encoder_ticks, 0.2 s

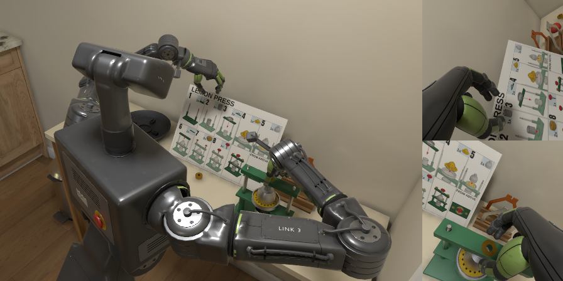R joints 102 56 -101 126 66 -58 69, 446 -129 228, -5 20 -98, 97 23 0, 43, tips 15 18 124, 24 76 126, 6 76 125, -10 41 65, -22 40 58. L joints 65 58 -39 112 73 -73 1, 522 238 333, 31 2 -95, -73 64 -23, 34, tips 14 -22 124, 24 -71 125, 6 -71 125, -10 -40 66, -22 -39 60. Torso joints 465. Base. Camera -259 -548 977, 56 55 -62, 73 -68 7
3209,2684,899,3476,2804,1394,2830,43,15,18,124,24,76,126,6,76,125,-10,41,65,-22,40,58,2793,2710,1607,3318,2880,1221,2056,34,14,-22,124,24,-71,125,6,-71,125,-10,-40,66,-22,-39,60,465,0,0,2048

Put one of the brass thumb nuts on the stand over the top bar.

3244,2685,920,3483,2813,1353,2836,42,15,18,124,24,76,126,6,75,125,-10,40,66,-21,40,59,2793,2710,1607,3319,2880,1221,2056,34,15,-21,124,24,-72,125,6,-71,125,-10,-40,66,-21,-39,59,465,0,0,2048
